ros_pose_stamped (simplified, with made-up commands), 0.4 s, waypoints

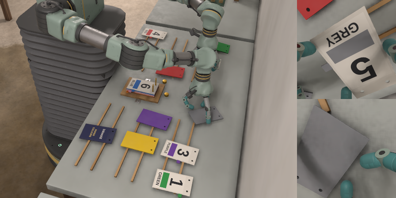R 648 -178 11, 6 -15 -99, -61 78 -16, 76, tips 0 -81 147, 24 14 133, -24 14 133. L 618 38 91, 0 0 -100, -1 100 0, 97, tips 0 63 146, 47 -27 147, -45 -27 147. Base. Camera 717 -1149 968, -21 69 -69, 95 30 2
right_pose: {position: {x: 0.6478, y: -0.1782, z: 0.0112}, orientation: {x: -0.324, y: 0.942, z: -0.084, w: 0.005}}
right_gripper: {position: 0.0755}
right_thumb: {thumb_x: 0.0000, thumb_y: -0.0812, thumb_z: 0.1465}
right_index: {index_x: 0.0244, index_y: 0.0139, index_z: 0.1326}
right_middle: {middle_x: -0.0241, middle_y: 0.0142, middle_z: 0.1326}
left_pose: {position: {x: 0.6184, y: 0.0385, z: 0.0910}, orientation: {x: -0.004, y: 1.000, z: 0.001, w: 0.001}}
left_gripper: {position: 0.0974}
left_thumb: {thumb_x: 0.0000, thumb_y: 0.0627, thumb_z: 0.1463}
left_index: {index_x: 0.0473, index_y: -0.0273, index_z: 0.1465}
left_middle: {middle_x: -0.0455, middle_y: -0.0266, middle_z: 0.1466}
base: {forward: 0.0000, left: 0.0000, turn_left: 0.000}

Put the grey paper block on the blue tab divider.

right_pose: {position: {x: 0.6498, y: -0.1807, z: 0.0017}, orientation: {x: -0.324, y: 0.942, z: -0.083, w: 0.006}}
right_gripper: {position: 0.0758}
right_thumb: {thumb_x: 0.0000, thumb_y: -0.0812, thumb_z: 0.1466}
right_index: {index_x: 0.0241, index_y: 0.0141, index_z: 0.1327}
right_middle: {middle_x: -0.0240, middle_y: 0.0136, middle_z: 0.1328}
left_pose: {position: {x: 0.6185, y: 0.0381, z: 0.0908}, orientation: {x: -0.004, y: 1.000, z: 0.001, w: 0.001}}
left_gripper: {position: 0.0940}
left_thumb: {thumb_x: 0.0000, thumb_y: 0.0606, thumb_z: 0.1465}
left_index: {index_x: 0.0461, index_y: -0.0256, index_z: 0.1466}
left_middle: {middle_x: -0.0457, middle_y: -0.0257, middle_z: 0.1466}
base: {forward: 0.0003, left: 0.0007, turn_left: 0.001}
